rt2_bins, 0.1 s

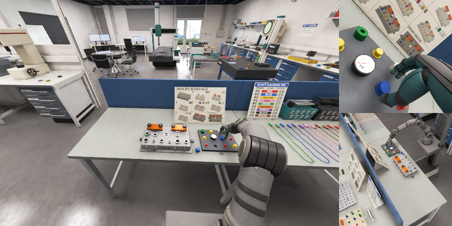R 582 -179 58, 0 0 -100, 100 1 0, 43, tips 12 11 104, 20 67 105, 5 67 105. Base. Camera 27 163 639, 81 4 -59, 5 -100 0

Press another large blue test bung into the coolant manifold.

0 128 128 128 128 128 128 118 128 128 128 128 128 128 128 128 128 128 128 128
